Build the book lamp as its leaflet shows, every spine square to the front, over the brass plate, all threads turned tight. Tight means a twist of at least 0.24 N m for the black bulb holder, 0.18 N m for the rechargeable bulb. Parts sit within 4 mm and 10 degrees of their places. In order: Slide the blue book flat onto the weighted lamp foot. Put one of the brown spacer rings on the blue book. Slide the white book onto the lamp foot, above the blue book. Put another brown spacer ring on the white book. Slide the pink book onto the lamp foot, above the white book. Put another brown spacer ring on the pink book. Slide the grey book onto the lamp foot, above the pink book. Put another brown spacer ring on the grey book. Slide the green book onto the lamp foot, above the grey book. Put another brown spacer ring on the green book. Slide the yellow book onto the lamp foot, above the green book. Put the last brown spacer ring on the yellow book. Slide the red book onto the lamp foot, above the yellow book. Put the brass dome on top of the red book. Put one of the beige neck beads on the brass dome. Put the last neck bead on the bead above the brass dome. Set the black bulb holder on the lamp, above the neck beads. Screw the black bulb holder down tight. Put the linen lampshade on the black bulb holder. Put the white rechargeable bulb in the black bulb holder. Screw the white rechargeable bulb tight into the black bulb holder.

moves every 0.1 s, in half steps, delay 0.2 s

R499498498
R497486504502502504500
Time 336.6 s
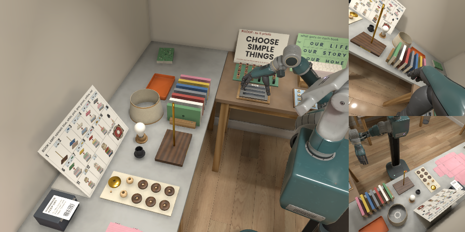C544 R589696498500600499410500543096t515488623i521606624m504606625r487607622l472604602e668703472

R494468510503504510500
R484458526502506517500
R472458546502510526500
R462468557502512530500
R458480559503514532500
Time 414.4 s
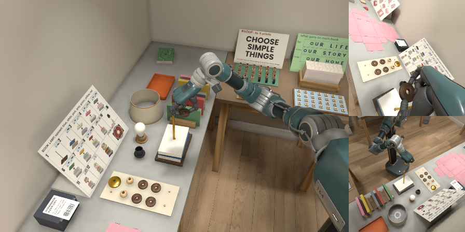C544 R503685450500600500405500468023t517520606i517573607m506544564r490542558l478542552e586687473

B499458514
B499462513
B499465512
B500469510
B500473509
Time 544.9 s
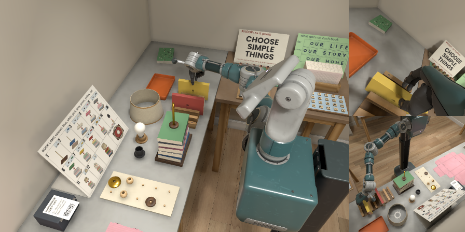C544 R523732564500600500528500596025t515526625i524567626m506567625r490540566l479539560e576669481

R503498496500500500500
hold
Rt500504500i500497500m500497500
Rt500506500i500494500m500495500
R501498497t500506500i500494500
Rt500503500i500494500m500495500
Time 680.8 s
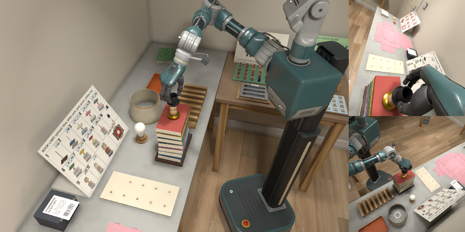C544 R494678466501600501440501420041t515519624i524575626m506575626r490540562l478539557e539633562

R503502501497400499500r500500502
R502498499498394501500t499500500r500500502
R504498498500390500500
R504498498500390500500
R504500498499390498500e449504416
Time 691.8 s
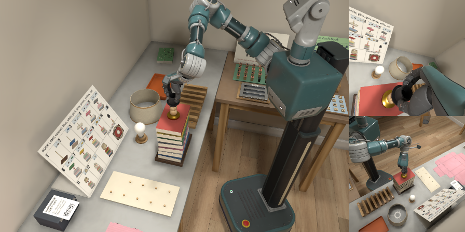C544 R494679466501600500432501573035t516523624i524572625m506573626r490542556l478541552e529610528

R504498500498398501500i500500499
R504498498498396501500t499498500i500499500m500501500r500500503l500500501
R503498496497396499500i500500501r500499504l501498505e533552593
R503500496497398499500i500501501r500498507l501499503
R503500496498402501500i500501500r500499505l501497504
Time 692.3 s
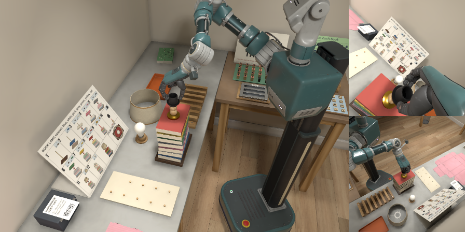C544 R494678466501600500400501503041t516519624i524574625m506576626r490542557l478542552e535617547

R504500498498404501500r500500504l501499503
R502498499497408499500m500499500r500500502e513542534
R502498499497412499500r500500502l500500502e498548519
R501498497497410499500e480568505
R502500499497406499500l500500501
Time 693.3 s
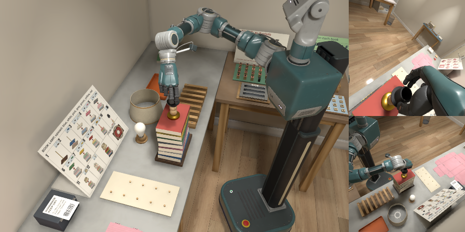C544 R494678466501600500524500403042t515518624i524575625m506575626r490540566l478539559e529642553

R504498498500396500500e455494415
R504500498500420500500
R504498498500460500500
hold
R504498503
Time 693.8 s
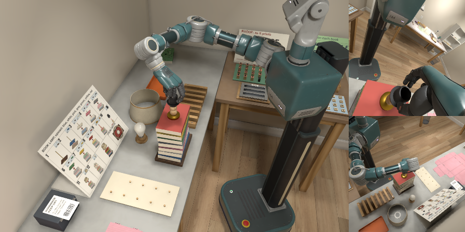C544 R494678466501600499585499448042t515518624i524575625m506575626r490540566l478539559e521642538

hold
hold
R502500499503502501500t500504500i500497500m500496499
R501500502503504501500t500505500i500495500m500494499
R502500504500508500500t500505500m500495500e504494507
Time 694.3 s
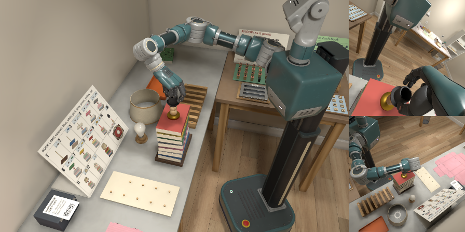C544 R494679467501600499587499452041t515518624i524575625m506575626r490540566l478539559e520642537

R503500501500510500500t500502500i499500500m499500500
R504500500500514500500t500505499i500499500m500498499r500500499l501501499
R504500498500520500500t501507498i500498499m500497498r500500497l501501497
R504498498500534500500
R505498497501552502500t502509498i500496499m500495499r500500497l501500497
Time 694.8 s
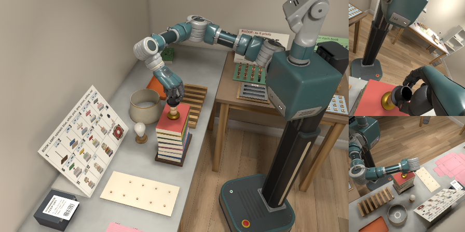C544 R494679467501600500583499444033t514523624i523571625m506571625r490540565l479539559e522641540

R505498497501574502500t502509499r500500497e534496559
R505498497501592502500t502508499l500500498
R505498497500602500500t503509499i499497500r500500497l500500498e551488570
R504498496500606500500t503510498m500495499l500500498
R504500496500602500500r500501497l500501498
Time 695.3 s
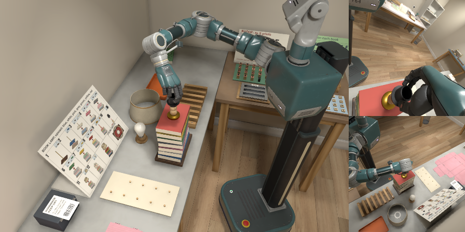C544 R494679467500600501535500406031t514523624i524569625m506570625r490540561l479540554e531640555

R504500496501598502500e543466536
R504500496501594502500
R504500496500592500500t504509498r499501499l500501499
R504500496500592500500
R504500496503592501500e495458476
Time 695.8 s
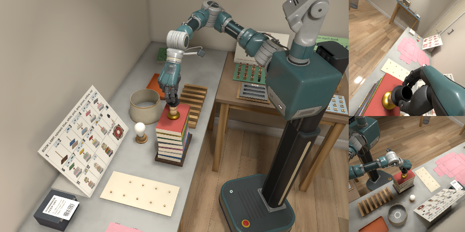C544 R494679467501600500450500414031t514523624i524569625m506570625r490541557l479541552e540632563

R504500496503594501500i499496499r500501499
R503500496503598501500
R503500496504602500500e467444425
R503500496504604500500
R503500496504606500500e466450401
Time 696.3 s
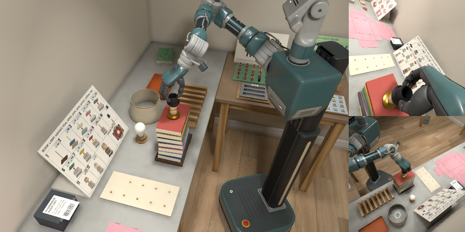C544 R494679467501600499402501480031t514524624i523570625m506570625r490542556l478541551e536620551

R503500496504606498500e473454397
R501500497504606498500e478462399
R502500499504606500500
R504500498504594500500
R504500498503556501500
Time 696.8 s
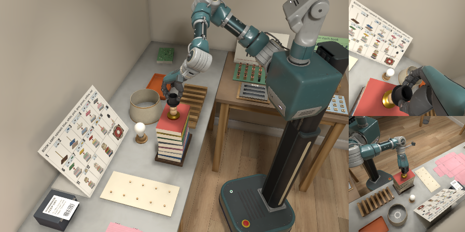C544 R494679467501600499426501568031t515524624i523570625m506570625r490542556l478541551e529610526

R504500498502520499500
hold
hold
R503498496500492500500t502506499i500497499m500496499
R503498496500482500500t500501500i500499500m500499500e504496512
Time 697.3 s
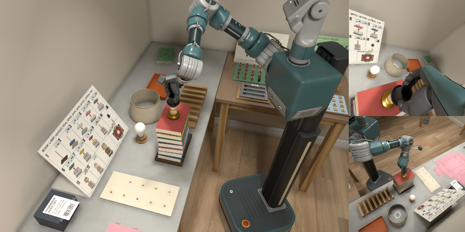C544 R494679467501600500453500588031t516524624i523570625m506570625r490542556l478541551e527610521

R503498496500462500500t500499500i500501500m500501500
R503500496498440501500t499499500i500501500m500502500
R501500497497414499500t499498500i500502500m500502500e519510573
R504498498497396499500t500497500i500503500m500502500
R504496498498388501500t500497500i500502500
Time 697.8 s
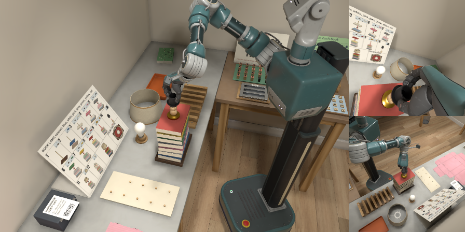C544 R494679466501600500427501568034t516523624i524572625m506573625r490542556l478541551e529611530

R504498498498388501500e534546608
R504500498498388501500m500501500r500499502l500499502
R505500497498390501500t499499500i500501500r500498506l501498505
R504500498498398501500r500500505l500499504e531556570
R501498497496406500500r500500503
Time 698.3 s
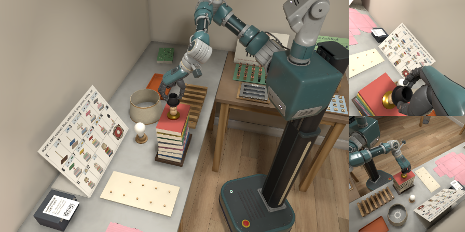C544 R494679466501600501403501475040t516519624i524574625m506575625r490542558l478541552e538623555

R503498496497408499500r500500502l500500502
R504498498497410499500r500500502
R502500499497412499500r500500502
R502500499497410499500r500500502l500500502
R502500499497404499500
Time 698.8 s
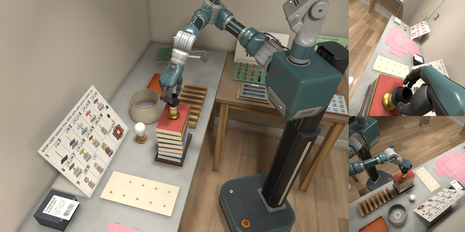C544 R494679466501600501448501415041t515519624i524575625m506575625r490541563l478540557e540631562

R504498498497398499500
R504498498500390500500r500499501l501500501e446518438
R504500498500386500500
R504500498500384500500e445506413
R503500501499386498500
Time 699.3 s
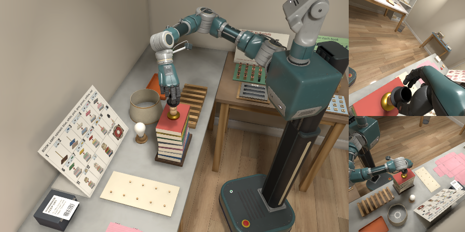C544 R494679467500600500542500409041t515519624i524575625m506575625r490540566l478540559e527640549

R503498501500386500500e456498404
R502500499502410499500
R504498498503452501500l500499500
hold
R504498503
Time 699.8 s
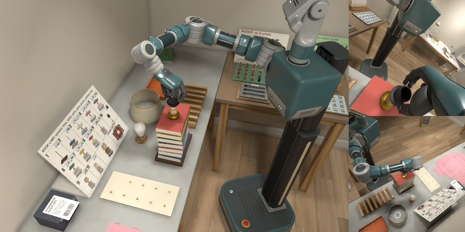C544 R494679466501600499597499477041t515519624i524575625m506575625r490540566l479540560e518640531

hold
hold
R502500499502502499500t500502500i500498500m500497500
R502500504500504500500t500505500i500496500m500495500
R502500504500508500500i500496500m500495500
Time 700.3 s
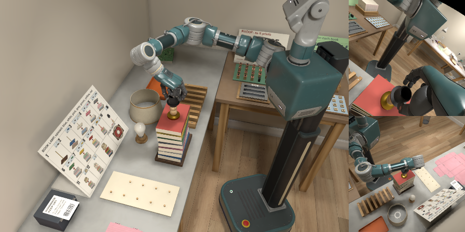C544 R494679467501600500598499479041t515519624i524575625m506575625r490540566l479539560e518640531

R503500501500510500500t500504500i500496500
R504500498500514500500t500501500i500499500m500498499
R503500496500518500500t501506499i500499500m500496499r500500498l500501498
R504500498501534502500t501509498i499498499m500495498r500500497l501500497
R504500498501552502500r500500497l501501497e515496539
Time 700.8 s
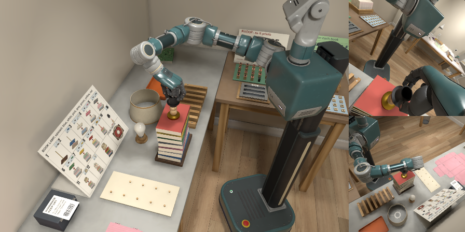C544 R494679467501600500595499470033t515522624i524570625m506571625r490540566l479539559e519640533

R505498497500576500500t501509498i500496499m500493498r500500497l501501497
R505498497500594500500r500500497e537496573
R505498497500602500500r500500497l500500498
R504498496501604502500t502509499r500500497l500500498e551492575
R504498496501604502500
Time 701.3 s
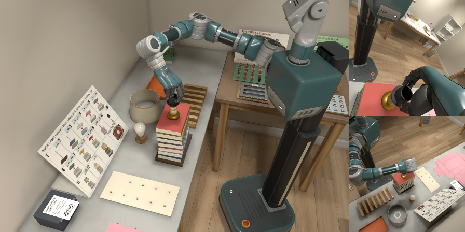C544 R494679467501600500561500420031t514523624i524569625m507570625r490540561l479540555e527639549

R504498496500604500500r500501498l500501498e552482559
R503500496500600500500
R504500496501594502500t503510498i499498500r500501498l500501498e539462528
R504500496501590502500
R505500497501588502500
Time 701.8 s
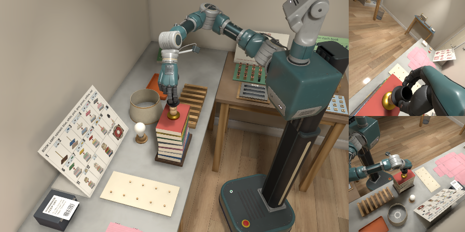C544 R494679467501600500474501404031t514523624i524569625m507570625r490541557l478541552e539634562

R504500498503588501500t504510498r499502499e505460488
R503500496503592501500
R503500496503596501500
R503500496503600501500e474444435
R503500496504604500500
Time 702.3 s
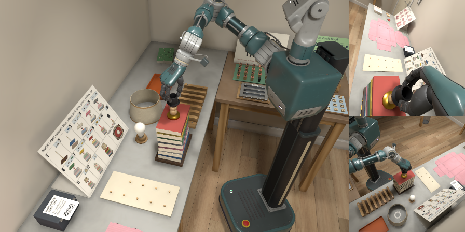C544 R494679467501600500417501445031t514524624i523569625m507571625r490542556l478541551e540625560

R503500496504606500500e467444404
R504500498504606500500
R502500499504606500500
R502500499504596500500e479468405
R505500502504560500500
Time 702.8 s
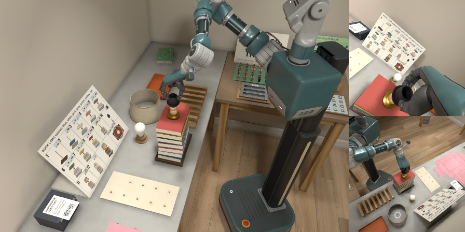C544 R494679466501600498409501541031t514524624i524569625m507572626r490543556l478541551e531611534

hold
hold
Rt504507498m498490497
R504498500t502505499m499493498
Rt500502500i500499500m500498500
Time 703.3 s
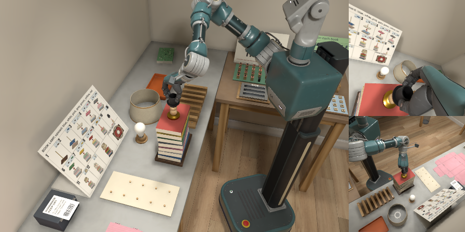C544 R494679466500600499429501571031t515525624i524569625m507572626r490543556l478541551e530607526

Rt499500500i500501500m501502500
Rt499500500m501503500
Rt499499500i500502500m501503500
Rt499498500i500502500m500503500
Rt499497500i500503500m500502500
Rr500500501l500500501
Rt500498500r500499504l500499504
Rm499499500l500499503
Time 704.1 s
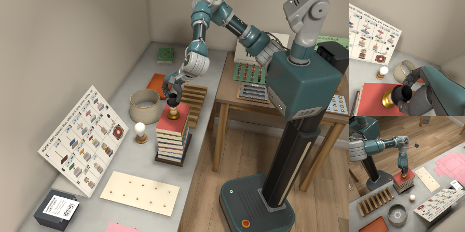C544 R494679467501600500429501571039t515521624i524574625m507576626r490543556l478541551e530607526

Rt500499500r500498506l501498505
Rt500499500r500500504l500500503
Rm500500499r500500503l500500503
Ri500501500r500500502
Rr500500502
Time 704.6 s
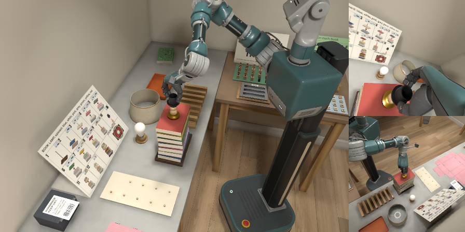C544 R494679467501600500429500571041t515519624i524574625m506575626r490541563l478540557e530607526

Rr500500502l501500501
hold
Rr500499501
R504498500l500499501
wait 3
R499500498t500503500i500496500m500497500
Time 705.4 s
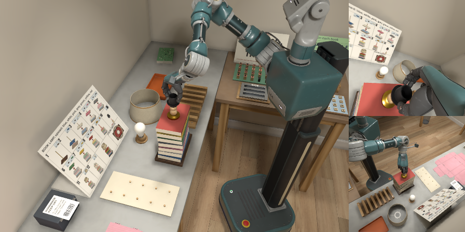C544 R494679467500600500429500571041t515519624i524575625m506575625r490540566l478539559e530607526

R497500499t500505500i500495500m500496500
R499500498i500495500m500496500
Rt500499500i500495500m500496500
Ri500495500m500496500
Ri499495500m500501500
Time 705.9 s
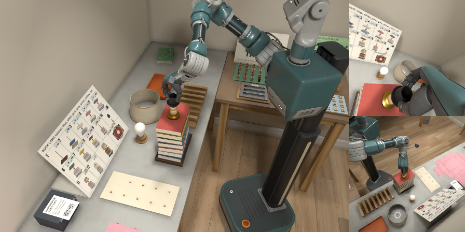C544 R494679467501600500429500571034t515521624i524569625m506571625r490540566l478539559e530608526

Rt501506499i499498499m500498499
Rt501515497i499495498m500494498r500500498l501501498
Rt502517497i499493498m500493498r500500497
Rt501513498m500494499r500500497l501501497
R502498499500508500500t501515497i499492498m499493498r500500497
R502500499500520500500r500500497l500500498
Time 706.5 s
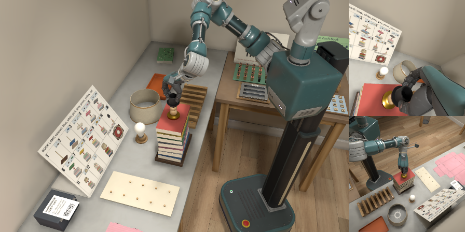C544 R494679467501600500429500571030t515523624i524567625m507570625r490540564l479540557e530608526

R504500498502528499500r500500497l500500498
R504498498502532499500t503518495i498491497m500492497r500500497l500500498e495496473
R504498500500534500500t505520495i498490497m500491497r500501497l500501498
R504498500500534500500t507521494m500490496l500501498
R504498500500526500500t509521494i498490497r500501498l500501498
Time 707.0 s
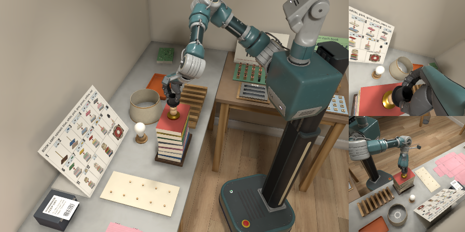C544 R493679466501600500445501583029t510524624i524567625m506570625r490540559l478540554e529607521

Rm499489496r500501498l500501498
Rt510520495
hold
Rt511521494r500502499
R504498500502508499500
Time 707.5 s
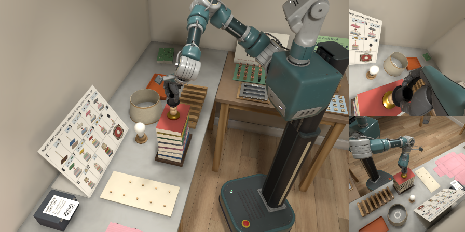C544 R493679466501600499457501590029t510524624i525566625m506570625r490542556l478542551e528607519

R504498500502520499500
R504498500500528500500
R504498500500532500500t512521494i497489497
R504498500500526500500
hold
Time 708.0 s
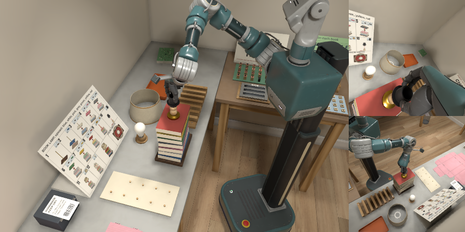C544 R493679467501600499472501596029t511524624i525567625m506570625r490543556l478542551e528608517

R504498500
hold
hold
R507498501502494499500t503510498i498495499m500494498
R507498501502484499500t499500500i500499500m500499500
R507498501500464500500t499499500i500501500m500501500e507494519
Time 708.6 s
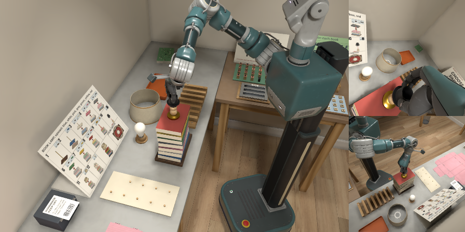C544 R493679467501600500476501597028t517525624i525566625m506570625r490543556l478542551e527608516

R506498499498444501500t499499500i500501500m500502500
R504498500498424501500t499499500i500502500m500503500
R502498499498414501500t499498500i500502500m500503500e516504563
R501498497498410501500t499497500i500503500
R503500496500410500500
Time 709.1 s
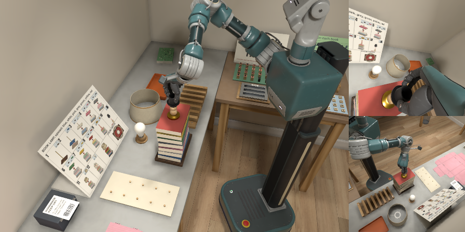C544 R494679467501600500435501576035t517521624i525569625m506573625r490543556l478542551e530607527

R504500496498410501500e523528585
R504498496498410501500i499503500r500498504l501498502
R504498496498410501500t499500500l501497504
R504498498498416501500i499502500m500501500r500498507l500499504e526548579
R502498499498446501500i499501500r500500504l500499503
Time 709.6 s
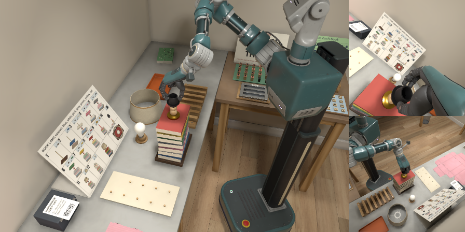C544 R494679467501600500400501506040t516519624i525573625m506574625r490542558l478541552e536615547

Rr500500502
Rr500500502l500500502
Rl500500502
R504500498t500502500i500497500m500498500r500499503l501500503
R504500498t500505500i500495500m500496500
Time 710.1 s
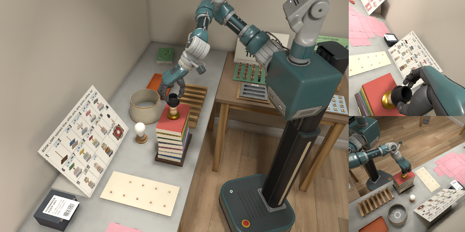C544 R494679467501600500403501474041t515519624i524575625m506575625r490541564l478539557e538618553

R503500496i500495500m500496500
Rt500504500i500495500m500496500
R503500496t500498500i500495500m500496500
Ri500495500m500496500
Rt500506499i500498499m500499499
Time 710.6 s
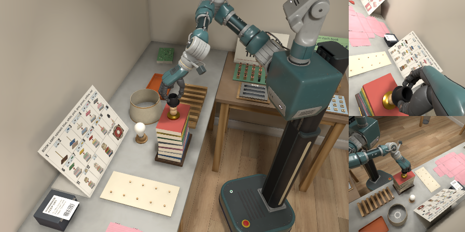C544 R494679466501600500403501475033t515521624i524569626m506570625r490540566l479539559e538619553

Rt501516497i499494498m500496498r500501498l500500498
Rt502523495i498491497m500492497r500500497
R504498498500502500500t502522494i498489497m500490497l500500497
R502498499500514500500t502522494i499488496m500489496r500500497
R502498499500528500500r500500497l501501498
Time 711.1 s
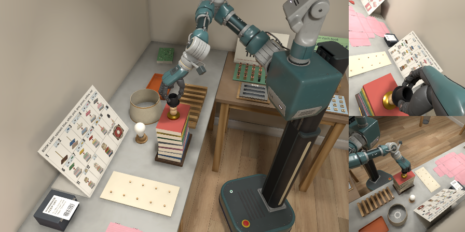C544 R494679466501600500403501475030t515523624i524567625m506569625r491540564l479539558e538619553

R502498499501536502500r500500497l501501498
R502498499501538502500i498489497r499500497l500501498e491476464
R502498499500538500500
R503498501502536499500t508522494m499487496r500501497l500500498
R504498503502524499500t511522495r500501498l500501498
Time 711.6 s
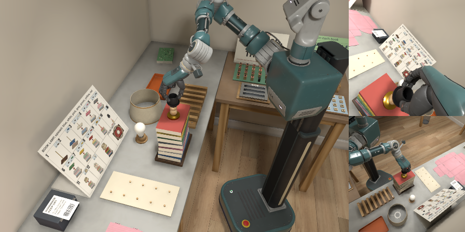C544 R494679466500600500400500500028t510524624i525565625m507570625r490540559l479540554e536614546

R504498503t514522495
Rt515522494i498492498m498486495r500501499l500501499
hold
Rt512517496i498493498m498489497
Rt503506499i499497499m500496499
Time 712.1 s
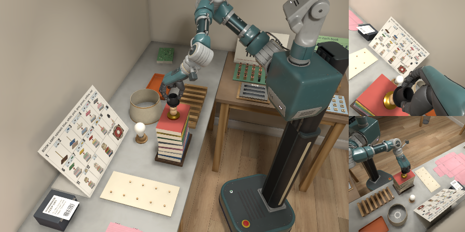C544 R494679466501600500401501513028t509524624i525565625m507571625r490541557l478542552e535613543

Rt499499500i500500499m501500500r500499501
R504498503t499499500i500501500m500501500
R503498501t499499500i500501500m500502500
Rt499498500i500502500m500502500
Rt500495500i499507500m500505500r500500501l500499501
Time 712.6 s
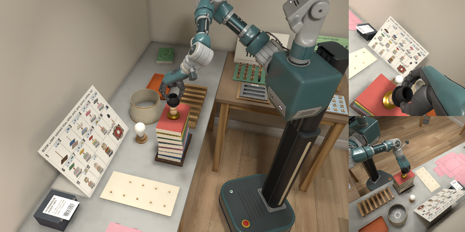C544 R494679466501600500401501514033t509522624i525567625m508573625r490541557l478542551e535612543

Rt503493500i500512500m499507500r500500504l501498503
Rt505495500i499509500m499504500r500499504l501497504
Rt505498500i499504500m499501500r500500506l500499505
hold
Rt502500500r499501503l500500503
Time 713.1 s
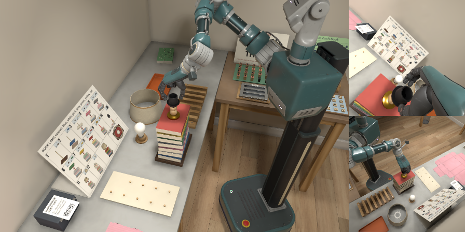C544 R494679466501600500401501514048t512515624i525579625m507579625r491540561l479539555e535612543

hold
Rr500500501
Rl500500501
R504496498t500503500i500497500m500497500
R504478498t500508500i500492500m500491500
R502458499t500505500i500494500m500494500
R499444503498494496500t501509499i499496500m500496499r500500499l501500499
